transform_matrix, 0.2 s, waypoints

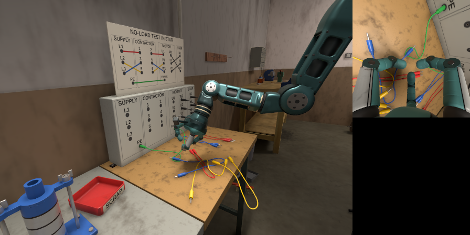R 534 140 88, 52 -1 -85, 41 -87 26, 25, tips 0 -21 136, 18 11 136, -18 10 136. Base. Camera 194 667 381, 55 -79 -27, -82 -57 -4
matrix: 0.746 0.410 0.524 0.534 0.487 -0.874 -0.010 0.140 0.454 0.263 -0.851 0.088; gripper: 0.025; thumb: 0.000 -0.021 0.136; index: 0.018 0.011 0.136; middle: -0.018 0.010 0.136
base: 0.000 0.000 0.000

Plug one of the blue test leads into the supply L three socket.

matrix: 0.747 0.410 0.524 0.534 0.487 -0.874 -0.010 0.140 0.453 0.262 -0.852 0.067; thumb: 0.000 -0.021 0.137; middle: -0.018 0.010 0.137
